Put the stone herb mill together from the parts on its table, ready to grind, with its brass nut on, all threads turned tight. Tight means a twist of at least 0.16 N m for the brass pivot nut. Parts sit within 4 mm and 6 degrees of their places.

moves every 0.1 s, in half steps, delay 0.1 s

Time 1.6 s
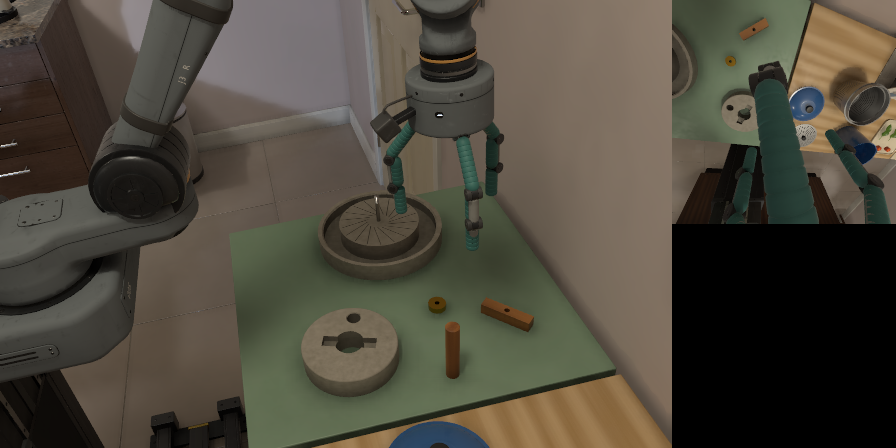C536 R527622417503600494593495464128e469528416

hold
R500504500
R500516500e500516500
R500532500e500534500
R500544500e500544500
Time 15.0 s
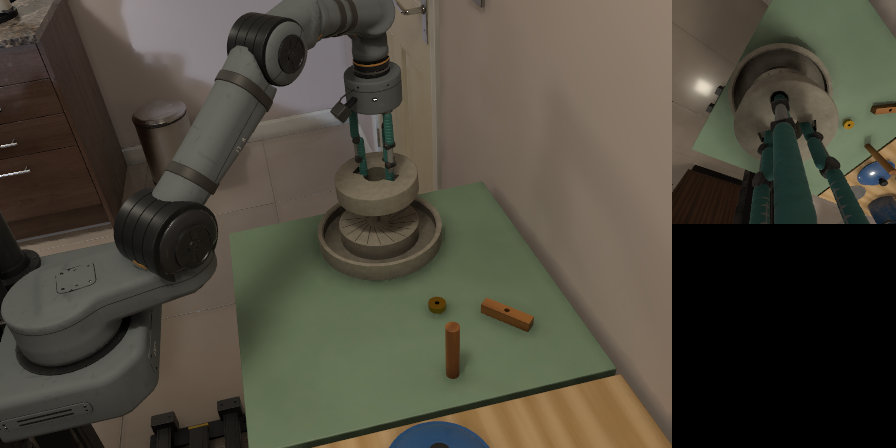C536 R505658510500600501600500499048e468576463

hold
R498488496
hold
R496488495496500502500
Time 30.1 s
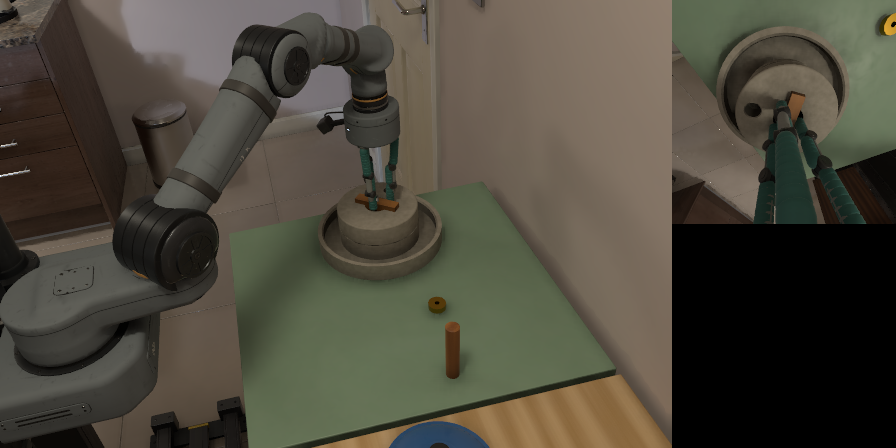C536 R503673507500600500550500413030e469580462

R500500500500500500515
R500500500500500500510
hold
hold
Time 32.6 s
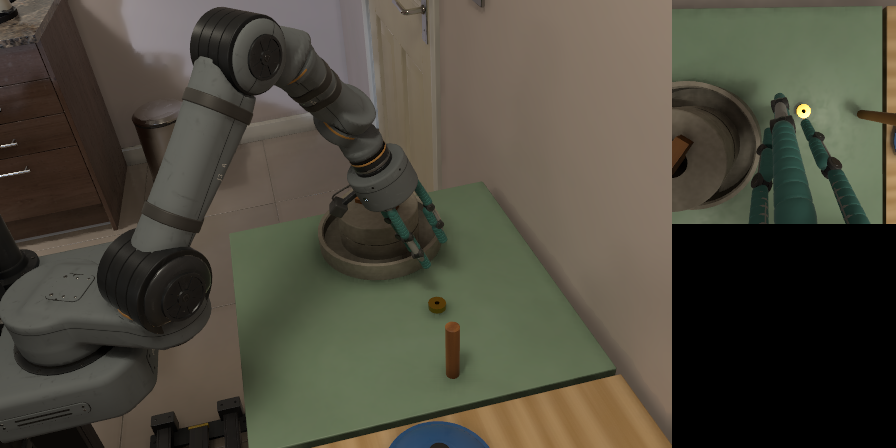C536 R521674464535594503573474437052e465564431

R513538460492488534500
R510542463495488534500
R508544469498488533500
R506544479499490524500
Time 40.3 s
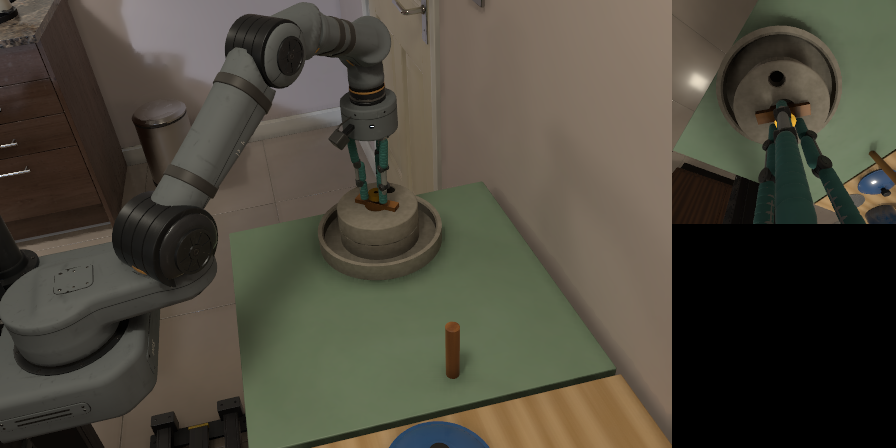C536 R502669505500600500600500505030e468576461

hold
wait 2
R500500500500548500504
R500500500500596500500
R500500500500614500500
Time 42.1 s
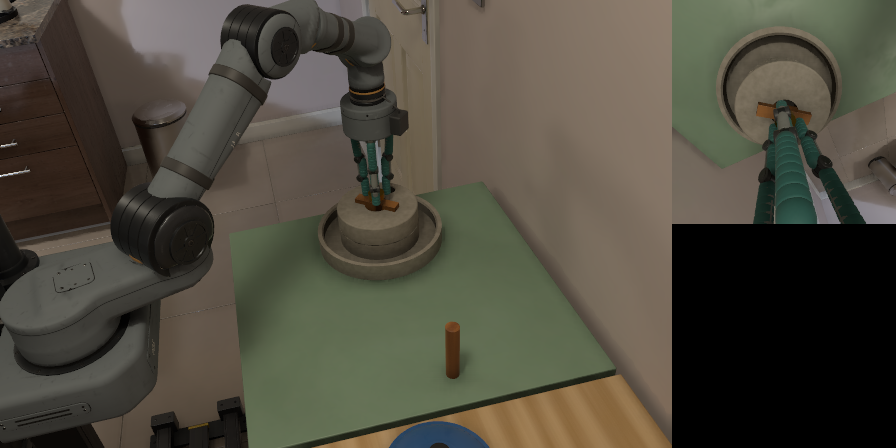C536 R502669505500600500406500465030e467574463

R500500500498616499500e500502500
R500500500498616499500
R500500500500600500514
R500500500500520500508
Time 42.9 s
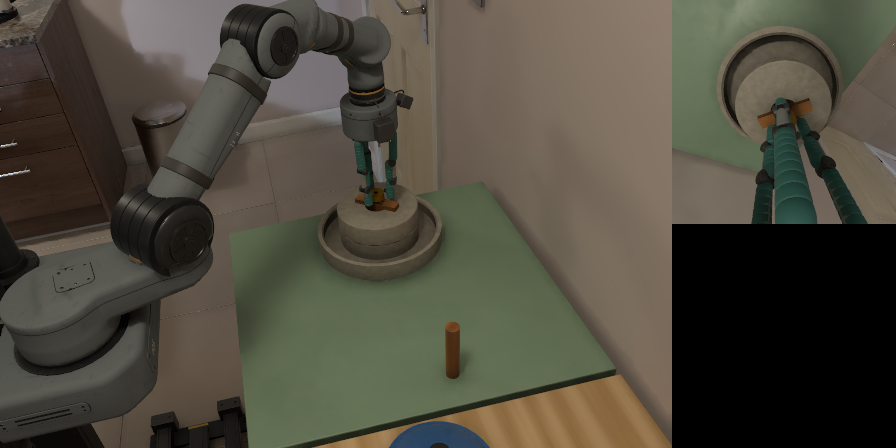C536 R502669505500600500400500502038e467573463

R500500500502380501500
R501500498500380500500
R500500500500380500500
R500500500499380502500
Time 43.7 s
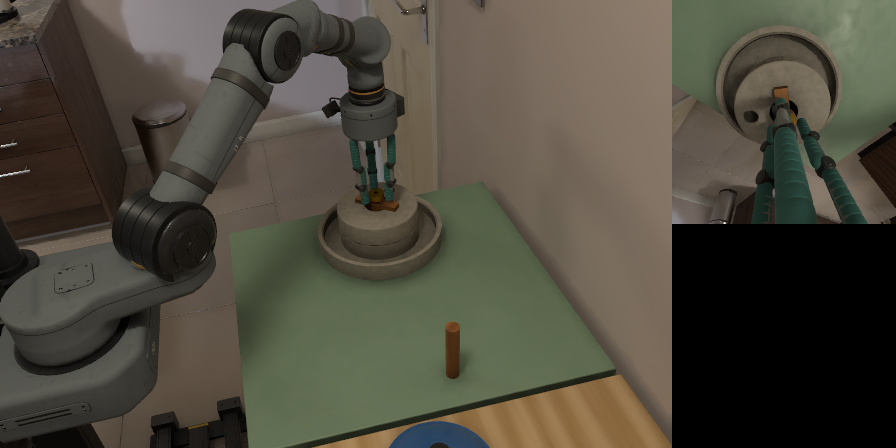C536 R502669505500600500520500402038e467575462

R499500502500380500500
R500500500500380500500
R501500498499380502500
R500500500499382502500
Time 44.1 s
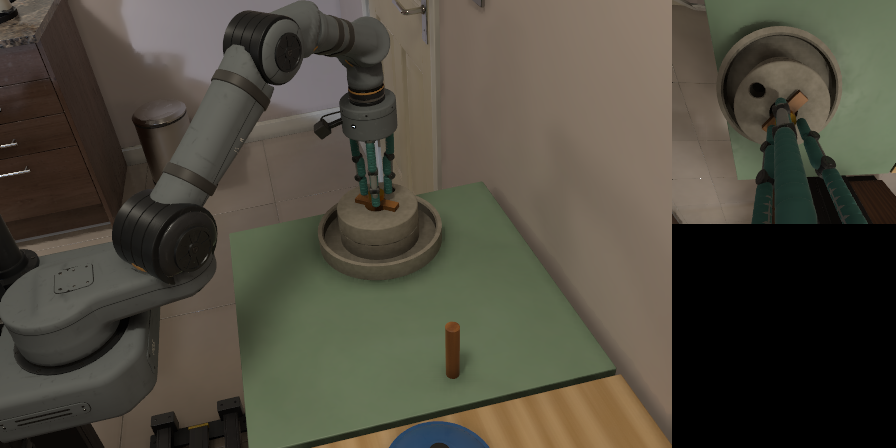C536 R502669505500600500593500464038e468575461

R500500503500380500500
R500500500500382500500
R501500498500382500500
R500502500499382502500
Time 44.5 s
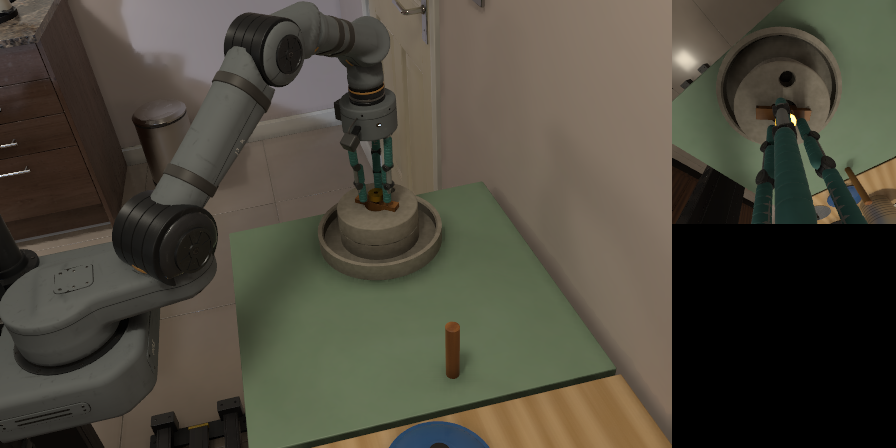C536 R502669505500600500586500551038e468576461

R500502500499380502500
R500500500500380500500
R500500500502390501500
R500500500500430500500
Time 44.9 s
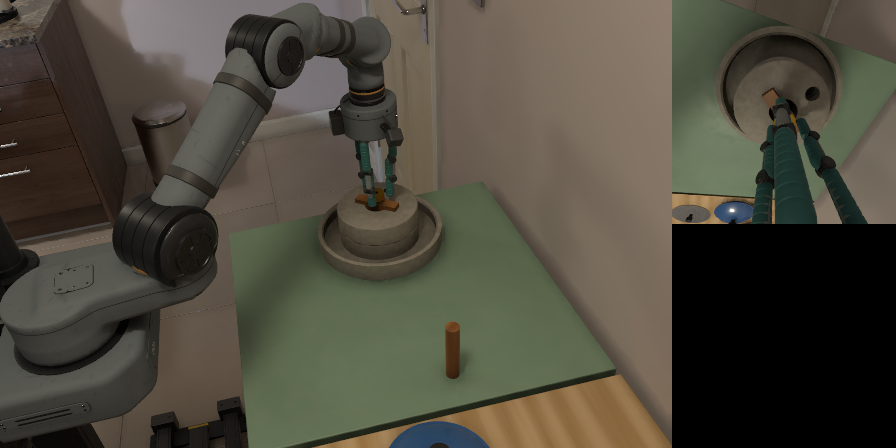C536 R502669505500600500526500597038e468576461

hold
hold
hold
R500500500500550500486
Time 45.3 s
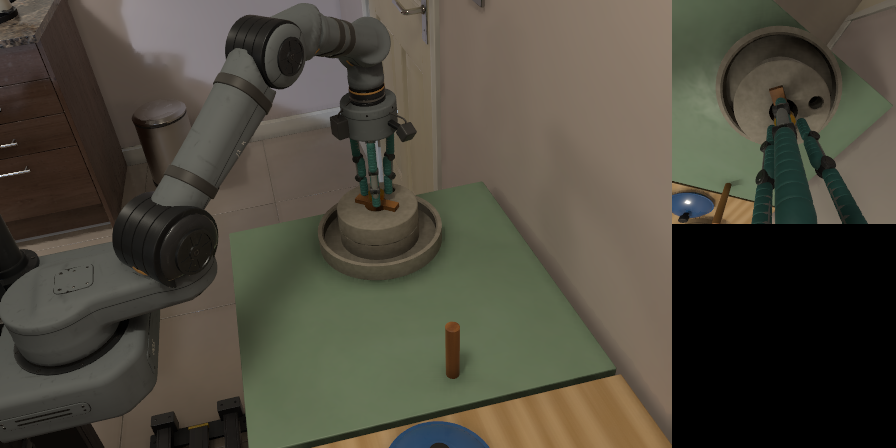C536 R502669505500600500506500600038e468577461

R500500500500600500500
R500500500500618500500e502504497
R500500500500620500500
R500500500500620500500
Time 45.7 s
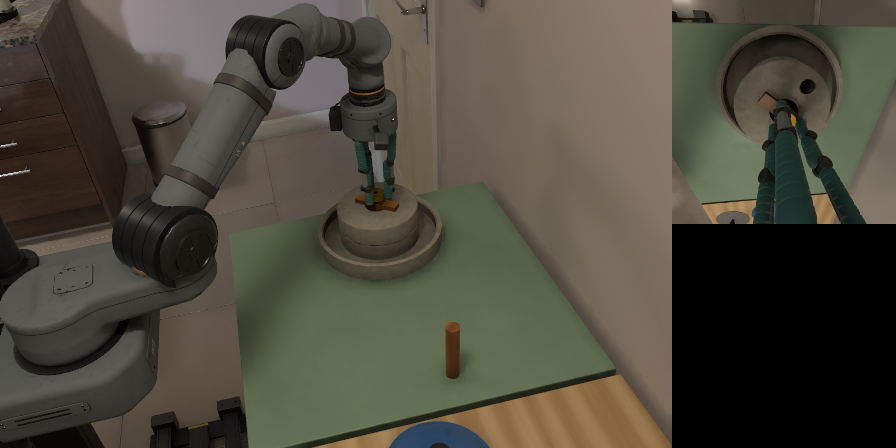C536 R502669505500600500568500574031e468577461

R500500500500620500500
R500500500500620500493
R500500500500618500504
R500500500498620499500
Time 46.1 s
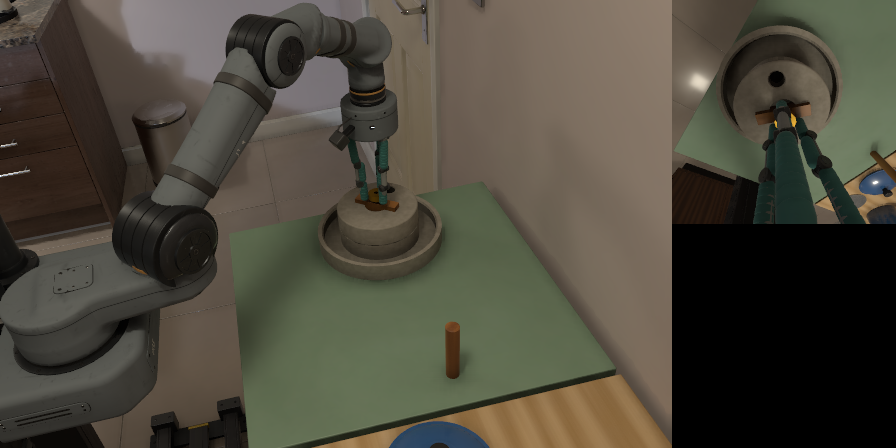C536 R502669505500600500598501482030e468576461

R500500500498620499500
R500500500498620499500
R500500500500618500500
R500500500501620498500
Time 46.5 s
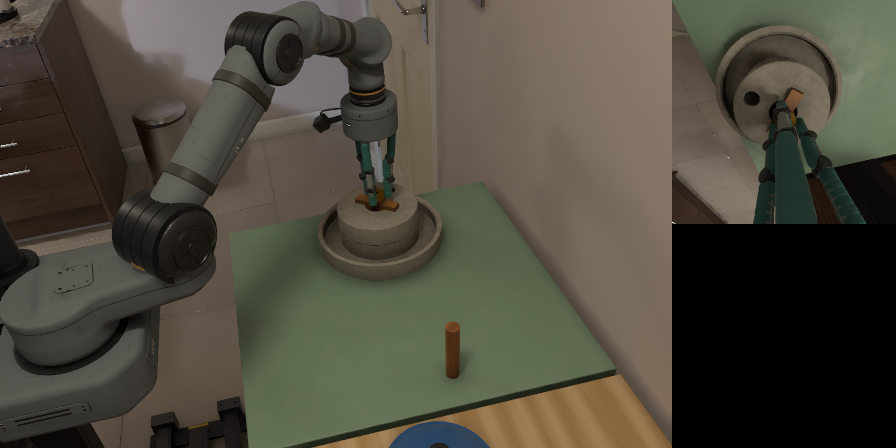C536 R502669505500600500547500412030e468575462

R500500500498618499500
R500500500498618499500
R500500500498620499500
R500500500500620500500
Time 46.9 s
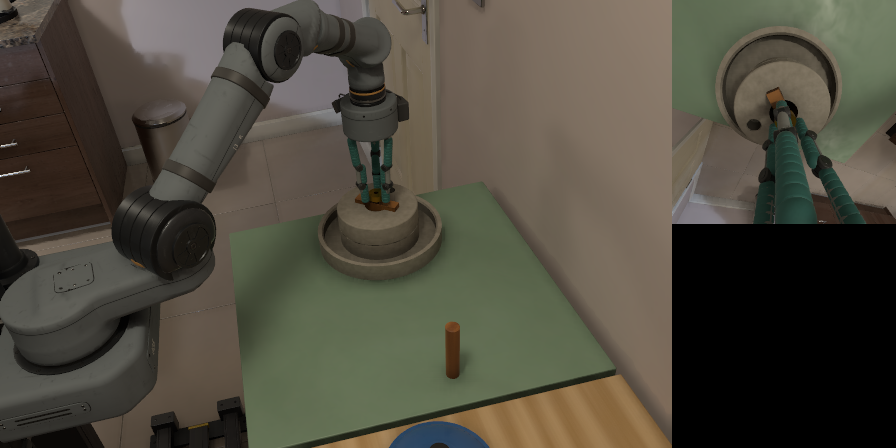C536 R502669505500600500471500404030e467575462

R500500500501620498500
R500500500498618499500
R500500500498618499500e499502502
R500500500498620499500
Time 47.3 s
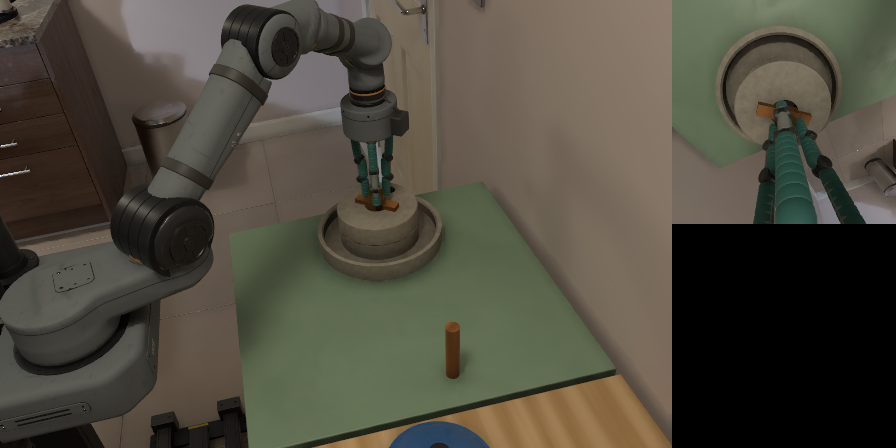C536 R502669505500600500404500472030e467574463

R500500500500620500500
R500500500500620500500
R500500500498604499515
R500500500498520499508
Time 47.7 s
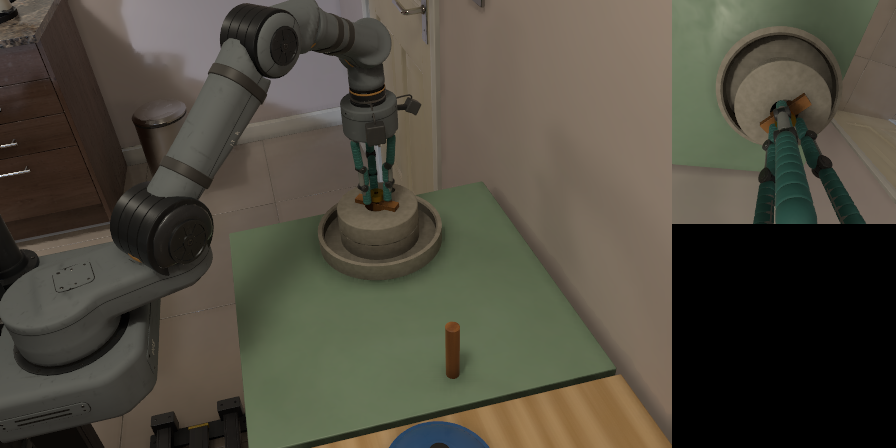C536 R502669505500600500416500555031e466573464

R500500500500430500500
R500500500502388501500
R500500500502380501500
R499500502500380500500
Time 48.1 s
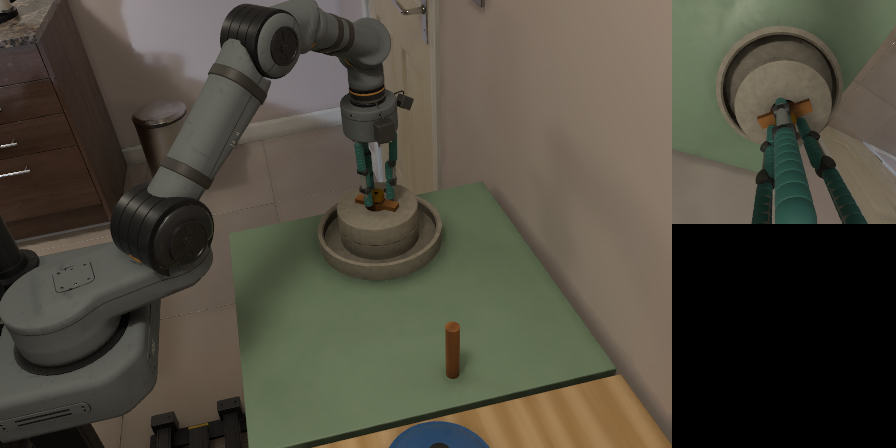C536 R502669505500600500400500502038e467574463

R500500500500380500500
R500500500500380500500
R500500500500380500500
R500500500500382500500
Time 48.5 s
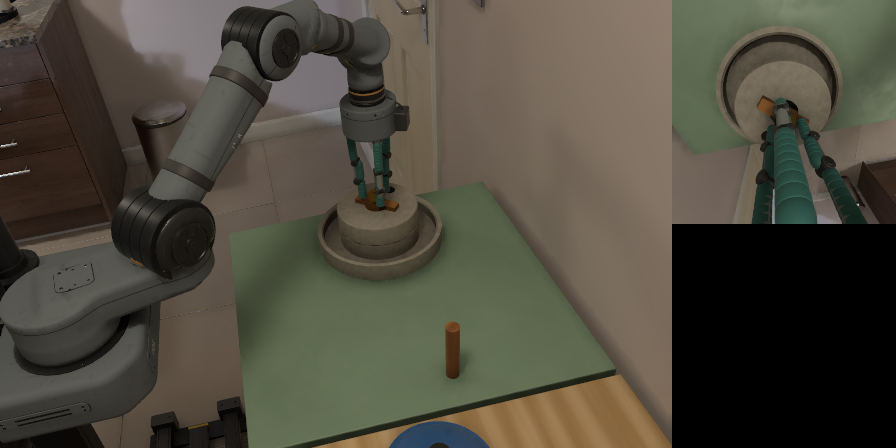C536 R502669505500600500436500423038e467574463

R500500500499380502500
R500500500499380502500
R500500500500380503500
R501500498502382501500
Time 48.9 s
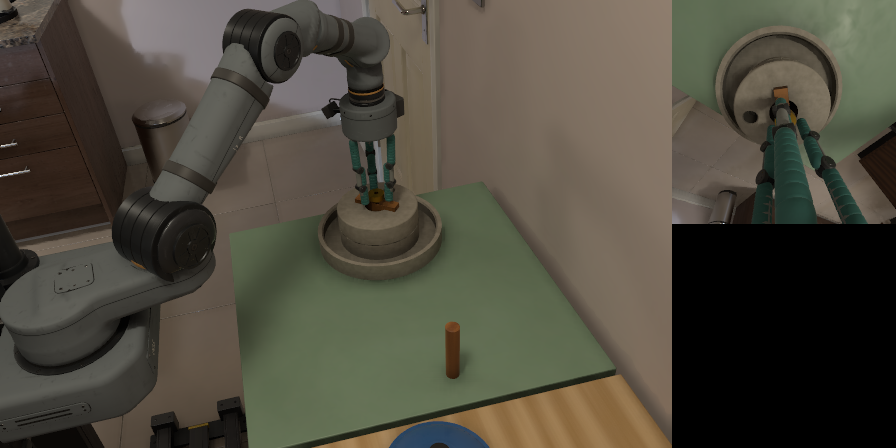C536 R502669506500600500521500402038e467575462

R500500500502382501500
R500500500500382500500
R502500501500382500500
R500500500500380500500
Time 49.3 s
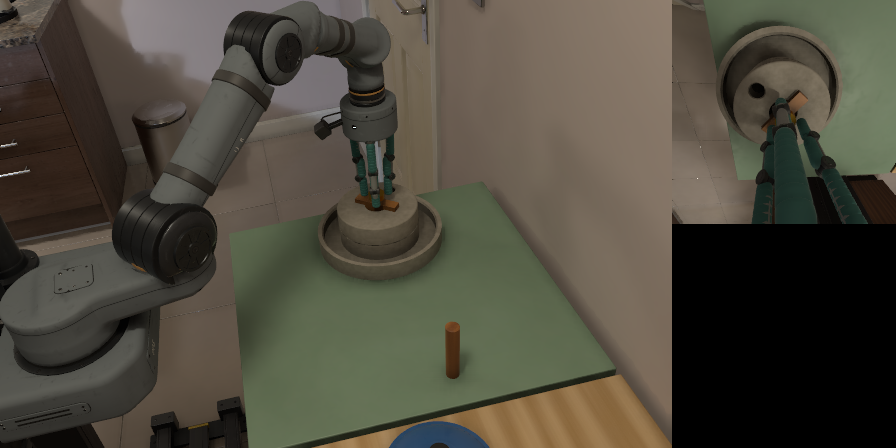C536 R502669505500600500593500464038e468576461

R500500500499380502500
R500500500499380502500
R500500500500382500500
R500500500500380500500
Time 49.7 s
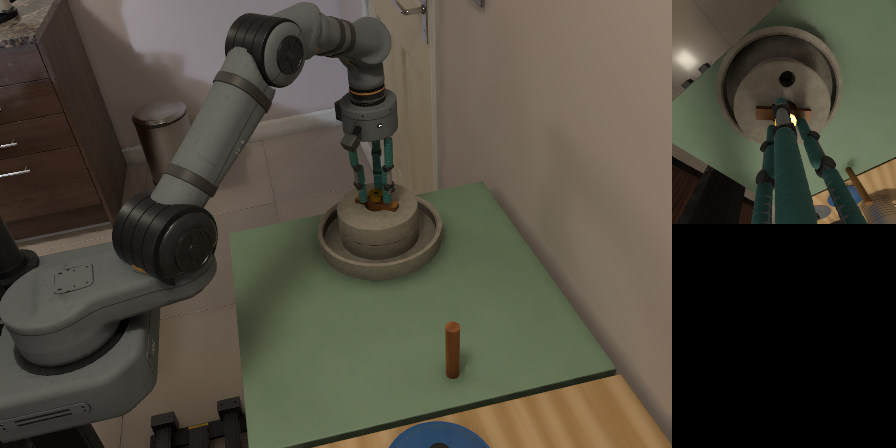C536 R502669506500600500586500551038e468576461

R500500500500382500500
R500502500500382500500
R500500500500388500500
R500500500499430502500
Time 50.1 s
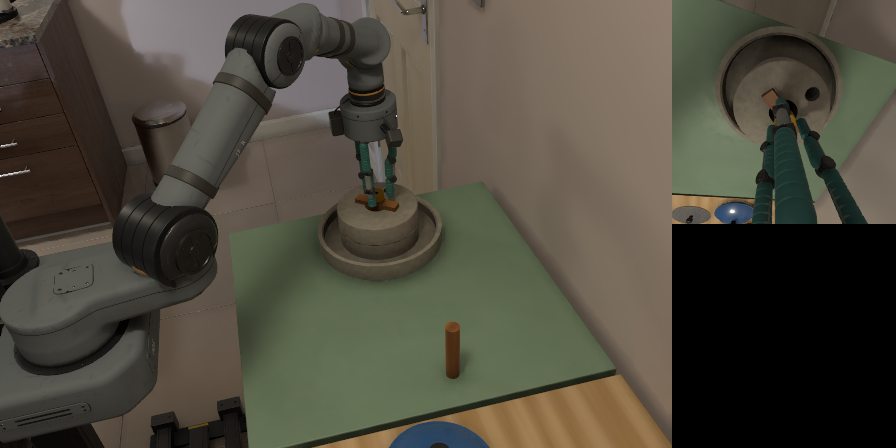C536 R502669506500600500526500597038e468576461

R500500500
R500500500500496500500
hold
hold
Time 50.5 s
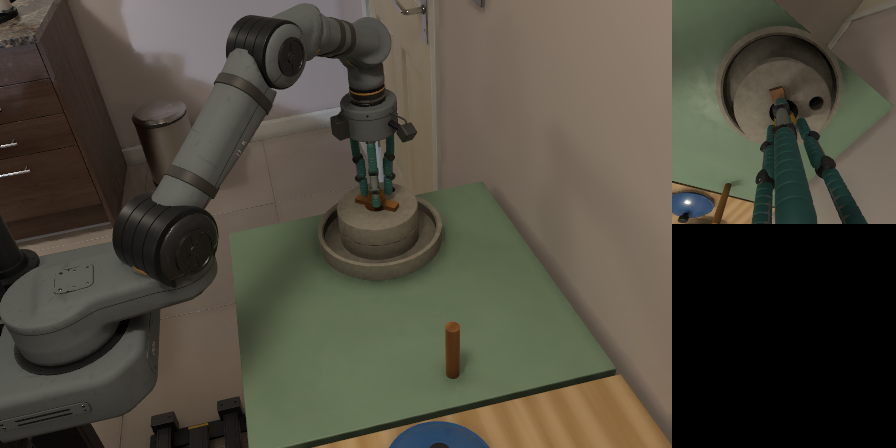C536 R502669505500600500505500600038e468577461

R500500500500550500486
R502502501500600500500e502506497
R500500500500620500500
R500500500500620500500
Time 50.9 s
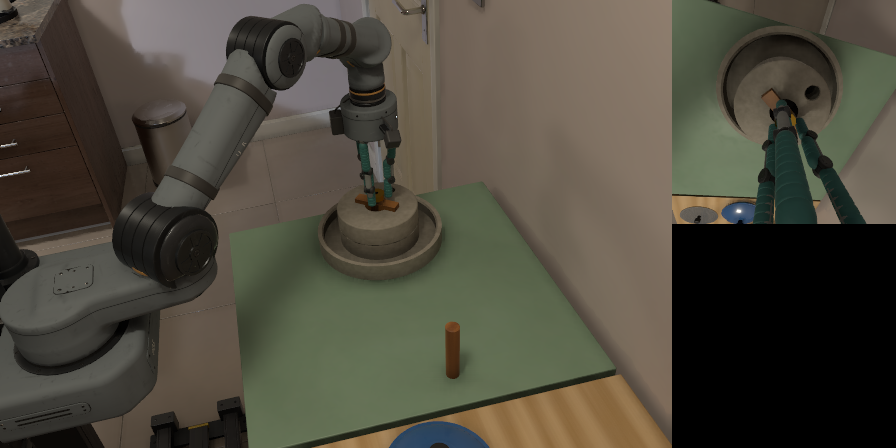C536 R502669505500600500550500586031e468577461

R500500500500620500500
R500500500500618500492
R500500500500618500500
R500500500498620499500
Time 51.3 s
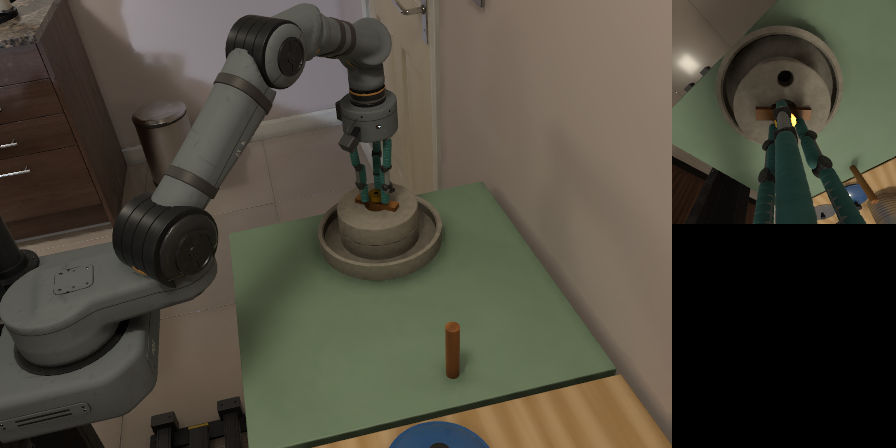C536 R502669505500600500599500515030e468577461

R500500500498620499500
R500500500500620500500
R500500500500620500500
R500500500498618499500
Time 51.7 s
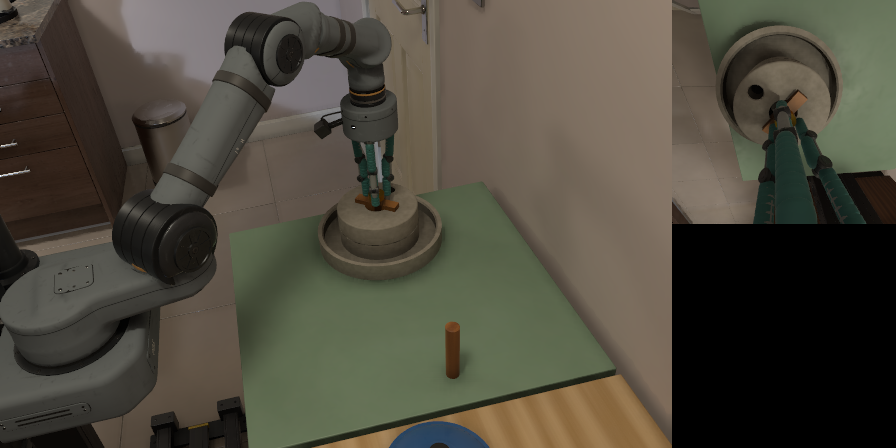C536 R502669505500600500574500432030e468576461

R500500500498620499500
R500500500500620500500
R500500500500618500500
R500500500498618499500
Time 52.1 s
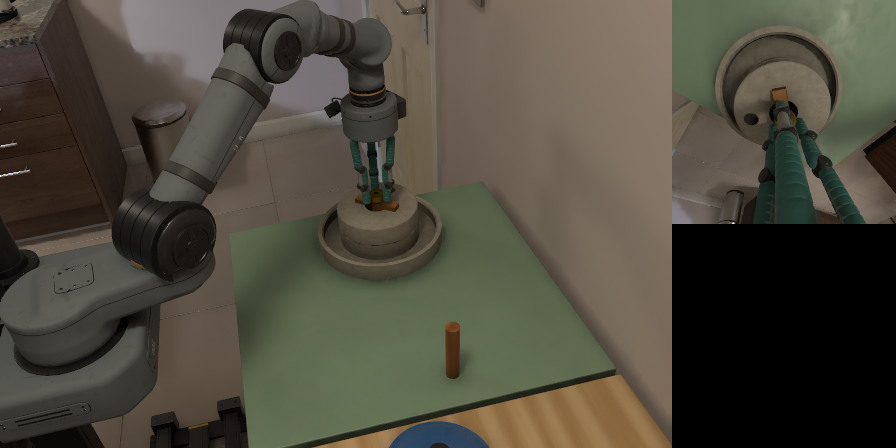C536 R502670505500600500493500400030e467575462

R500500500498620499500e500502500
R500500500498622499500
R500500500500620500500
R500500500498618499500
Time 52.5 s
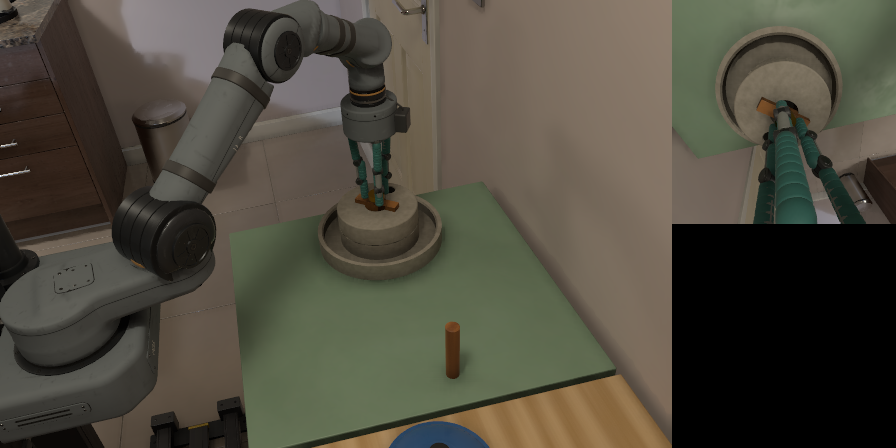C536 R502670505499600500412500452030e467575462

R500500500498620499500
R500500500498620499500
R500500500498620499504
R500500500498602499514
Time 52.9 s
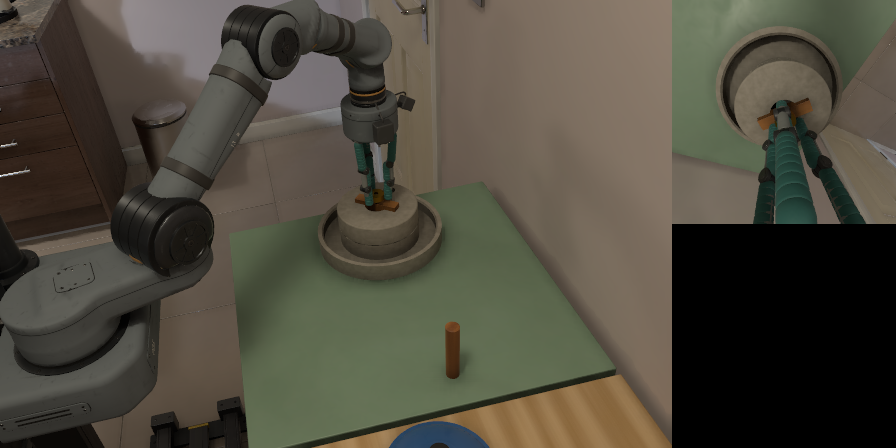C536 R502670505500600500408500538030e467574463

R500500500500522500508
R500500500500432500500
R500500500500388500500
R500500500500380500500
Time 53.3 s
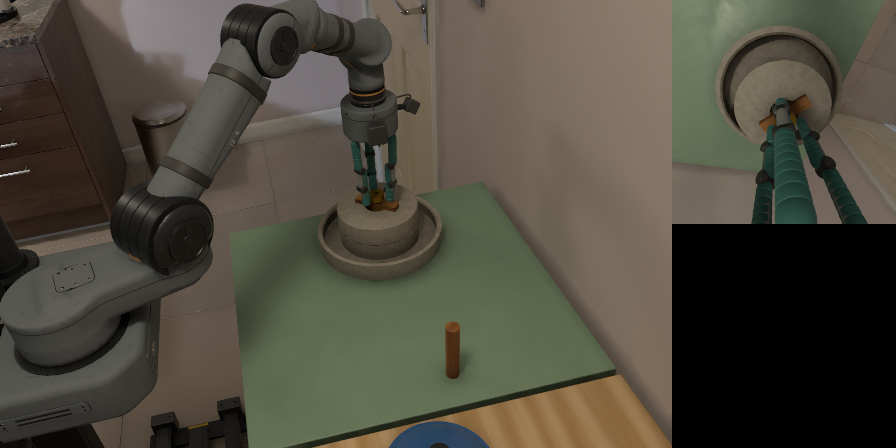C536 R502670505500600500403500524038e467573464

R500500500500380500500
R500500500500380500500
R500500500500382500500
R500500500502380501500
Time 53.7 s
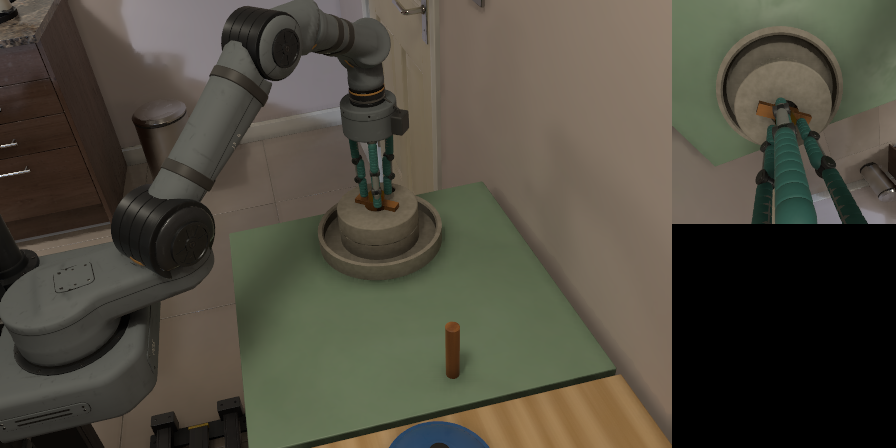C536 R502670505500600500421500439038e467574463

R500500500500380503500
R500500500499380502500
R499502502500382500500
R500500500502380501500
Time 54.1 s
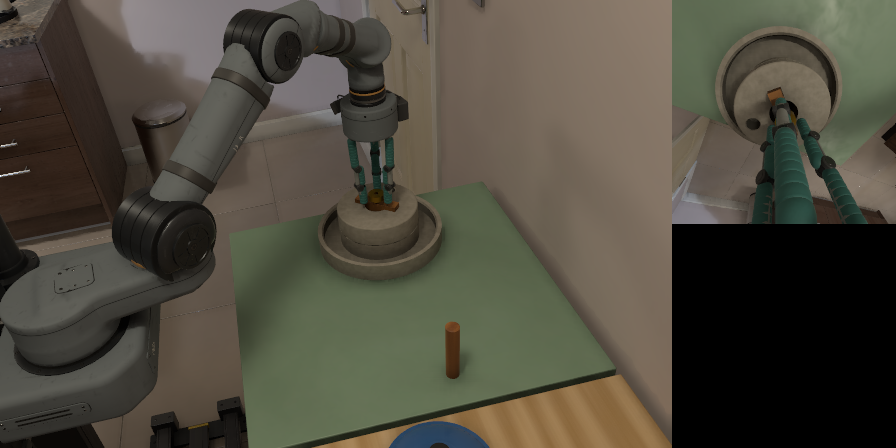C536 R502670506500600500498500400038e467575462

R501500498502382501500
R500500500500380500500
R500500500500380500500
R500500500499380502500
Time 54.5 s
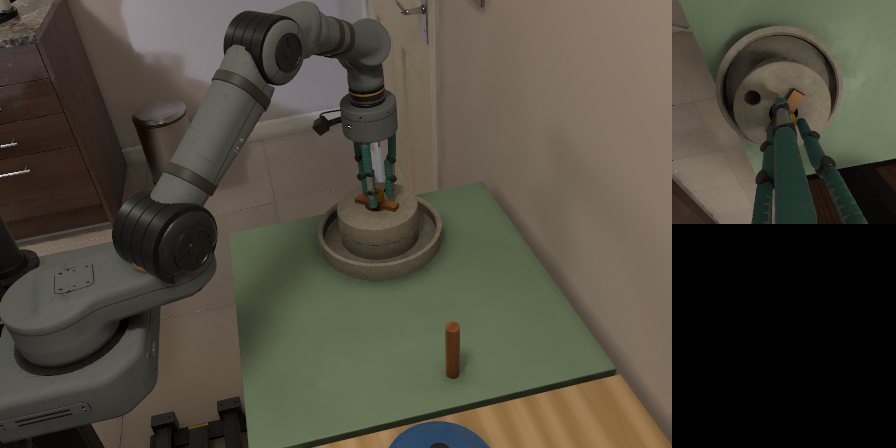C536 R502670505500600500577500436038e467575462

R500500500499380502500
R500500500500380500500
R500500500500380500500
R500500500500382500500
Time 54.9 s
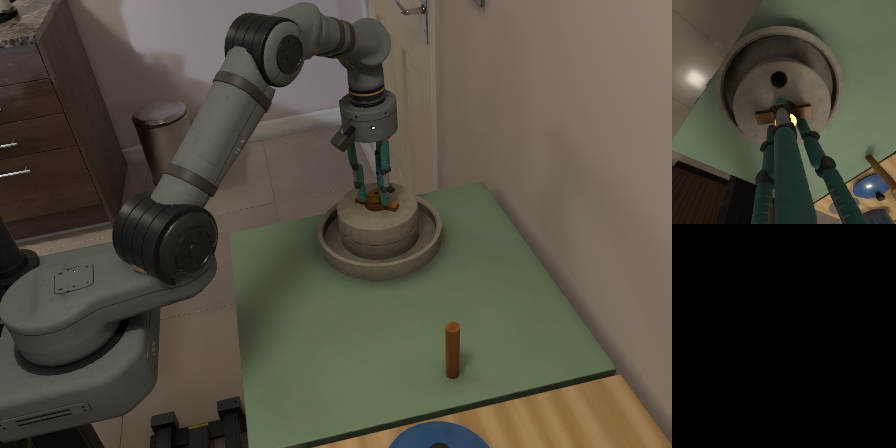C536 R502670505500600500598500520038e468576461

R500500500499382502500
R500500500499380502500
R500500500500380500500
R500500500502390501500
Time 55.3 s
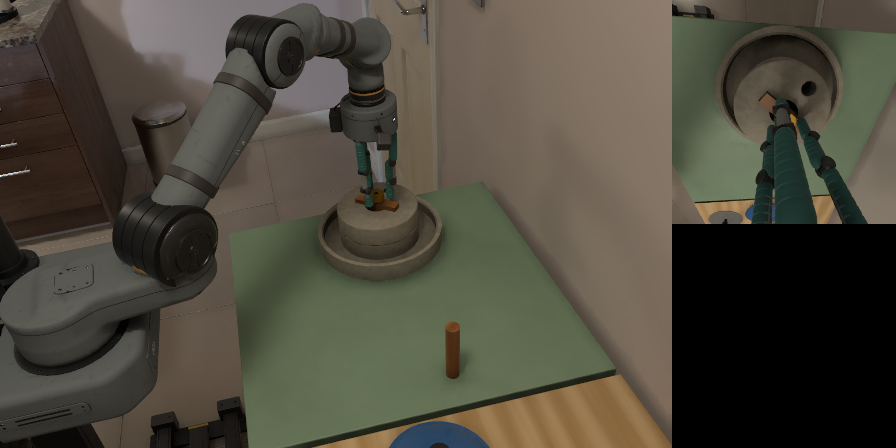C536 R502670506500600500536500593038e468577461

R500500500500430500500
R500500500500474500500
R500500500
hold
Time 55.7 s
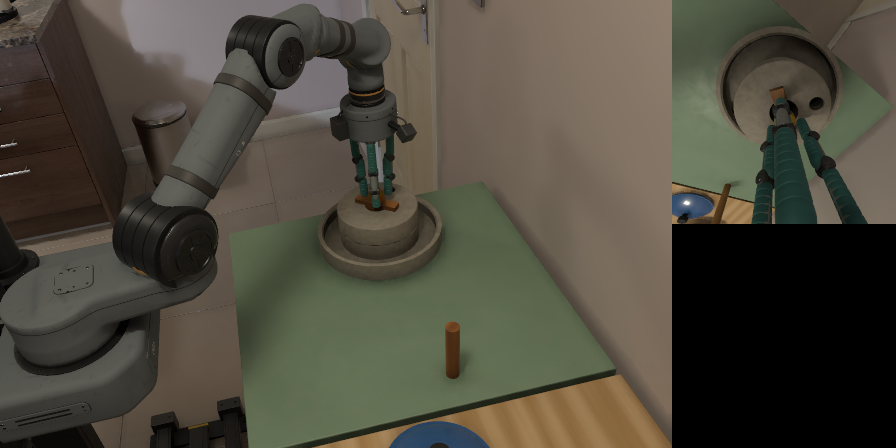C536 R502670506500600500505500600038e468577461

R501500498500510500486
R500500500500550500500e502506497
R500500500500594500500
R500500500500616500500
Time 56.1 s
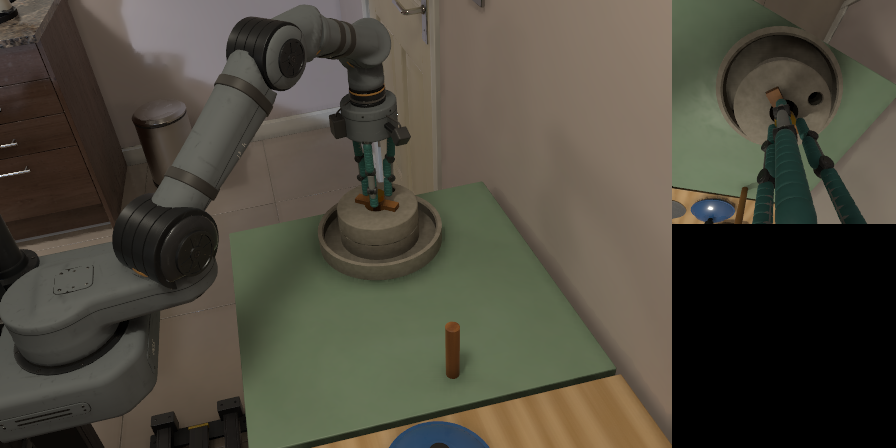C536 R502670505500600500530500595032e468577460

R500500500500620500500
R500500500500620500500
R500500500500620500500
R500500500500618500500
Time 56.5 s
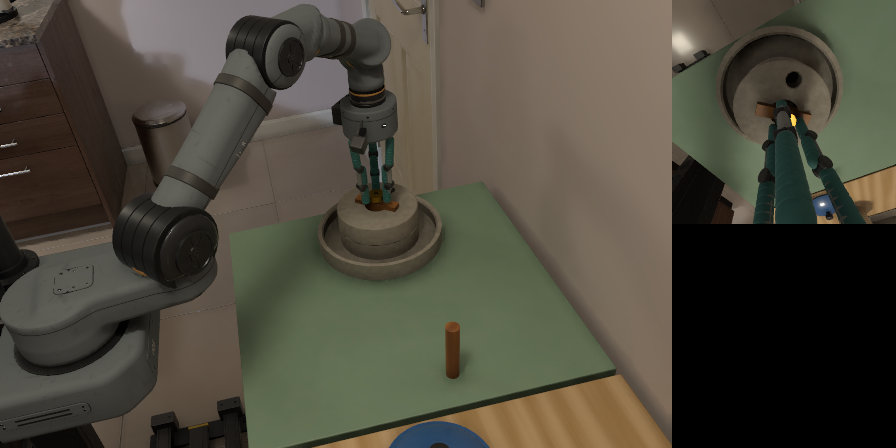C536 R502670505500600500593500537031e468577461

R500500500498620499500
R500500500498620499500
R500500500500620500500
R500500500500620500500
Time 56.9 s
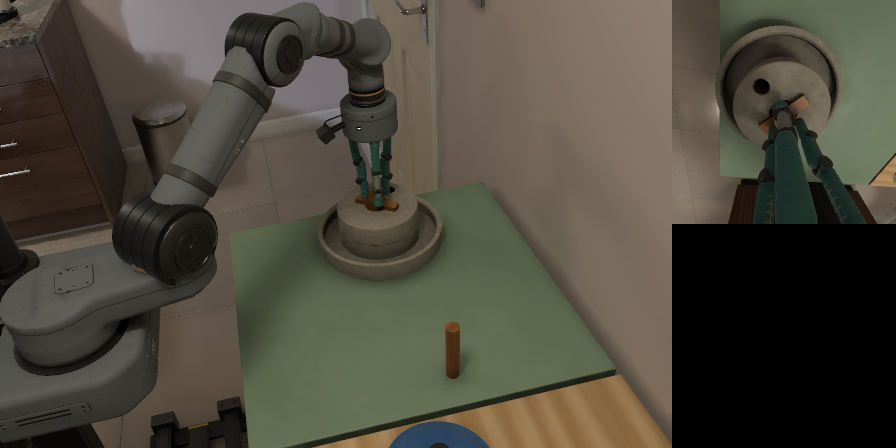C536 R502670505500600500587500450031e468576461

R500500500500620500500
R500500500500618500500
R500500500500618500500
R500500500498618499500
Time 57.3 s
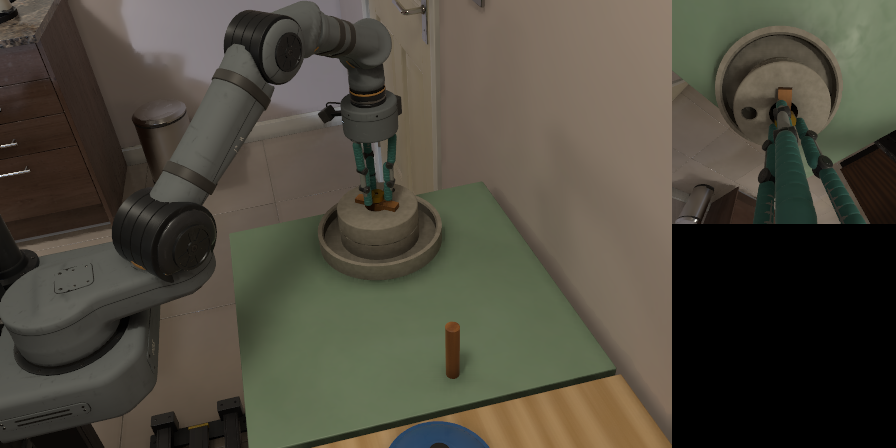C536 R502670505500600500515500401031e468575462

R500500500498620499500e500502500
R500500500498620499500
R500500500501618498500
R500500500501620498500
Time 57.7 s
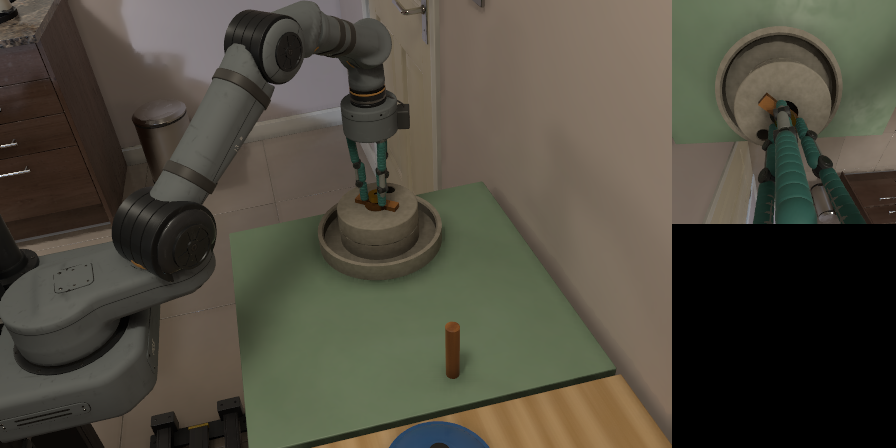C536 R502670505500600500433500426031e468575462

R500500500498620499500
R502500501498620499500
R500500500500620500500
R500500500500620500500
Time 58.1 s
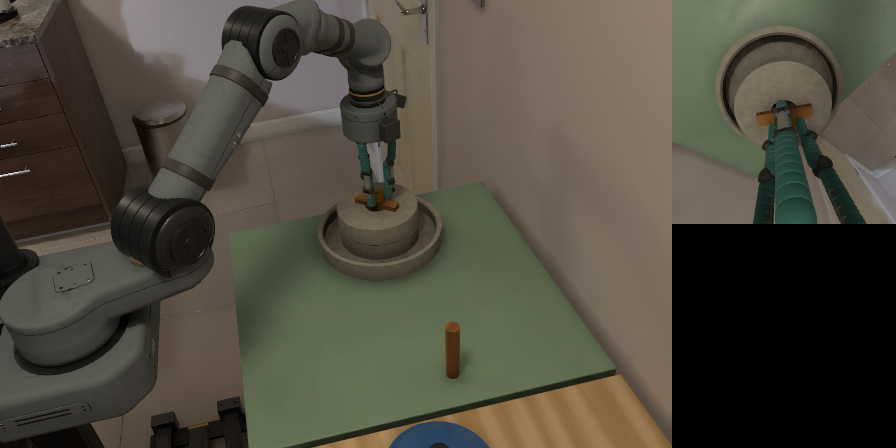C536 R502670505500600500400500506031e467574463

R500500500498602499515
R500500500500520500507
R500500500500430500500
R502500501500388500500
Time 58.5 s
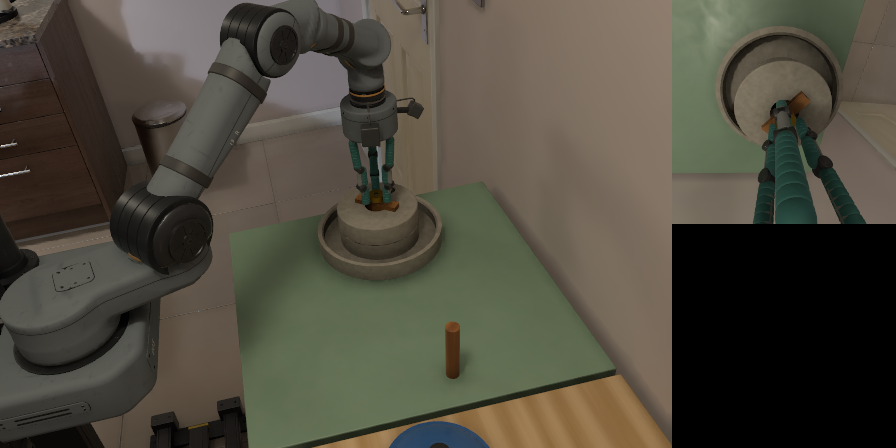C536 R502670505500600500410500544031e467573463

R500500500500380500500
R499500502500380500500
R500500500500380500500
R500500500500380500500
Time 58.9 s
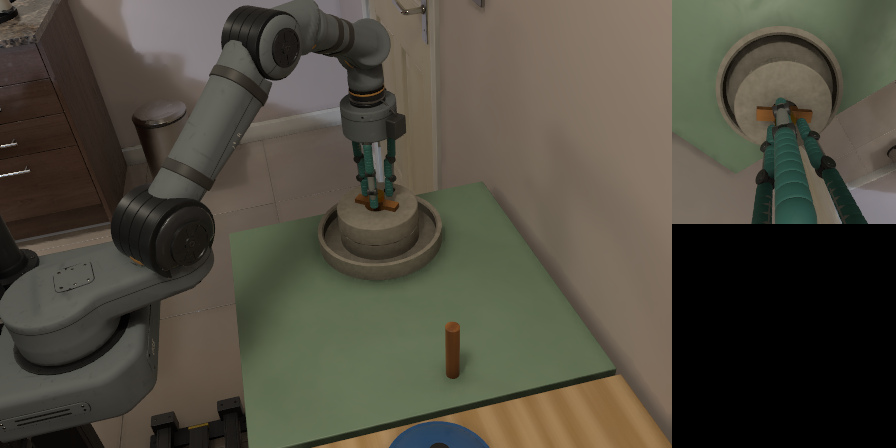C536 R502670505500600500409500458038e467574463

R500500500502382501500
R500502500500382503500
R500502500499380502500
R500500500500380500500
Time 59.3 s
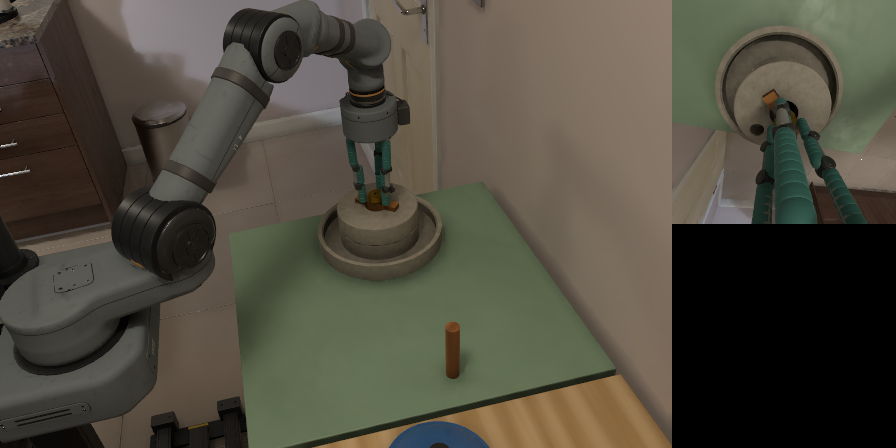C536 R502670505500600500476500403038e467575462

R500498500502382501500
R500498500502382501500
R500500500500382500500
R500502500500382500500
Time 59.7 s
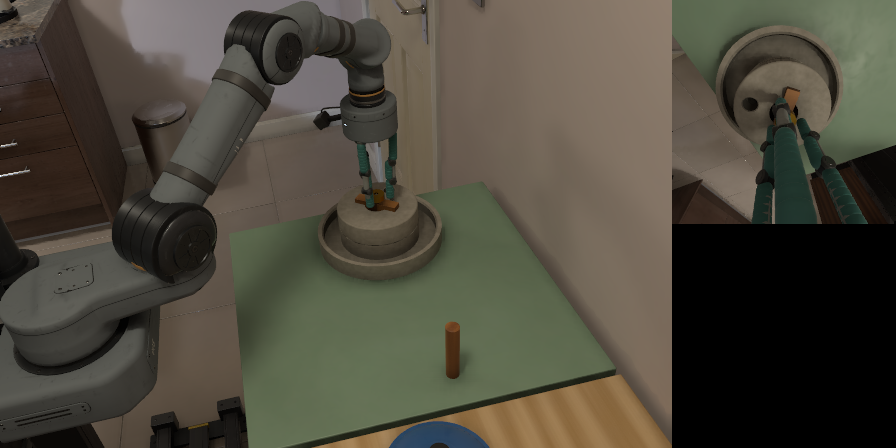C536 R502670506500600500561500420038e468575462

R500500500499382502500
R500500500499380502500
R500500500500382500500
R500500500500380500500
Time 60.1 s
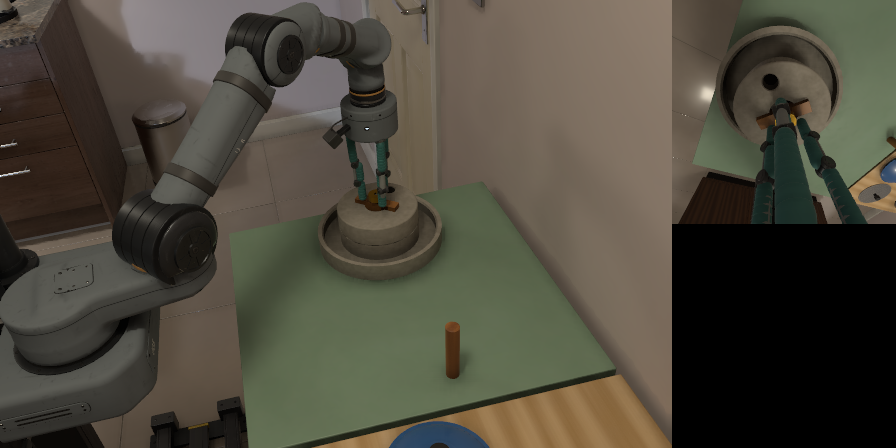C536 R502670506500600500600500509038e468576461

R501500498500380500500
R500502500500382500500
R500502500499382502500
R500500500499380502500
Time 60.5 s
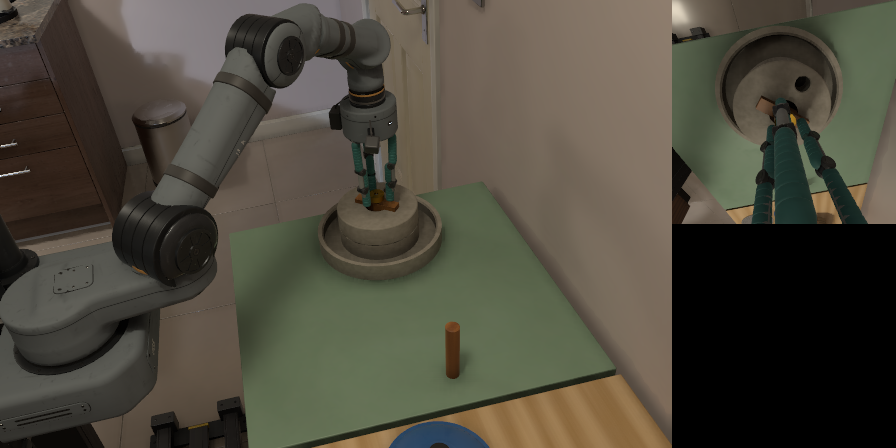C536 R502670505500600500564500576038e468576461

R500500500500390500500
R500500500500430500500
R500498500500476500500
hold
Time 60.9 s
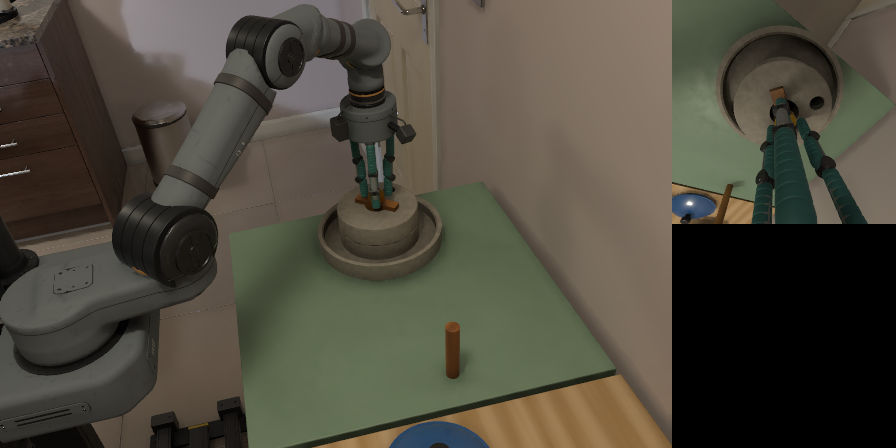C536 R502670505500600500505500600038e468577461

hold
R500500500500550500486e502508497
R500500500500600500500
R501502498500618500500
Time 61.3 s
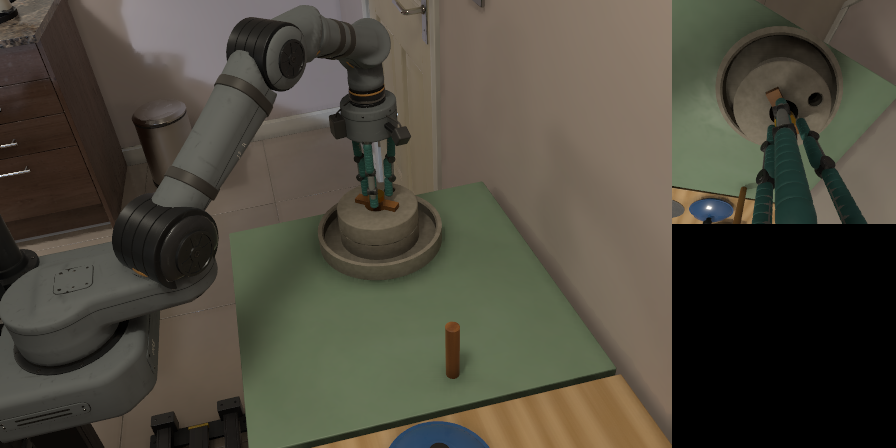C536 R502670506500600500530500595034e468577461

R500500500500618500500
R500500500500618500500
R500500500500620500493
R500500500498620499500
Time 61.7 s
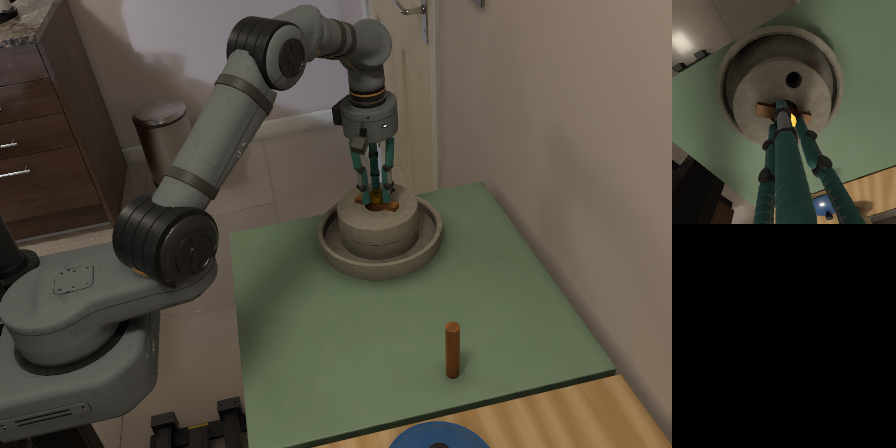C536 R502670505500600500593500537030e468577461

R500500500498620499500
R500500500498620499500
R500500500500618500500
R500500500501620498500
